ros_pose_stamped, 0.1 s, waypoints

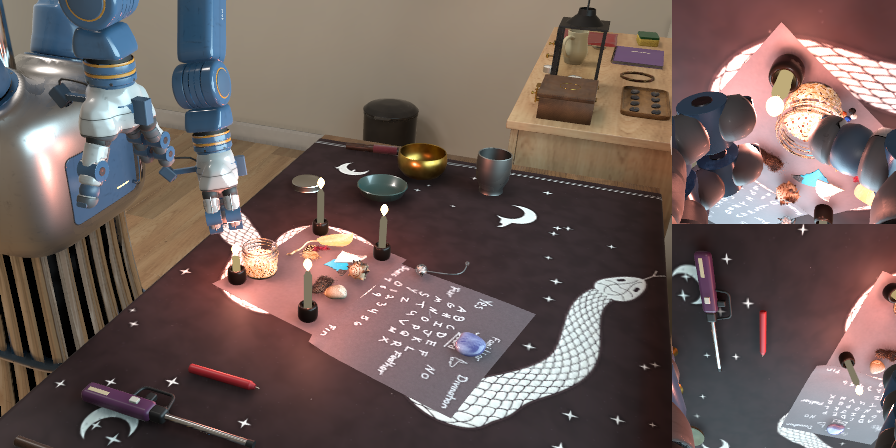R 445 -271 274, 0 0 -100, 0 100 0, 115, tips 0 -72 116, 15 70 117, -15 70 117. L 471 -70 109, 20 -12 -97, -48 85 -20, 24, tips 0 24 108, 15 -23 109, -15 -23 109. Camera 987 -933 640, -31 82 -48, 93 36 2
right_pose: {position: {x: 0.4451, y: -0.2711, z: 0.2739}, orientation: {x: 0.000, y: -1.000, z: 0.000, w: 0.000}}
right_gripper: {position: 0.1146}
right_thumb: {thumb_x: 0.0000, thumb_y: -0.0716, thumb_z: 0.1158}
right_index: {index_x: 0.0153, index_y: 0.0704, index_z: 0.1174}
right_middle: {middle_x: -0.0153, middle_y: 0.0704, middle_z: 0.1174}
left_pose: {position: {x: 0.4708, y: -0.0699, z: 0.1088}, orientation: {x: -0.259, y: 0.959, z: -0.083, w: 0.080}}
left_gripper: {position: 0.0238}
left_thumb: {thumb_x: 0.0000, thumb_y: 0.0239, thumb_z: 0.1075}
left_index: {index_x: 0.0152, index_y: -0.0226, index_z: 0.1089}
left_middle: {middle_x: -0.0152, middle_y: -0.0226, middle_z: 0.1089}

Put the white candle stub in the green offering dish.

right_pose: {position: {x: 0.4448, y: -0.2712, z: 0.2742}, orientation: {x: 0.000, y: -1.000, z: 0.000, w: 0.000}}
left_pose: {position: {x: 0.4725, y: -0.0738, z: 0.0964}, orientation: {x: -0.259, y: 0.959, z: -0.086, w: 0.080}}
left_gripper: {position: 0.0244}
left_index: {index_x: 0.0152, index_y: -0.0221, index_z: 0.1094}
left_middle: {middle_x: -0.0152, middle_y: -0.0221, middle_z: 0.1094}
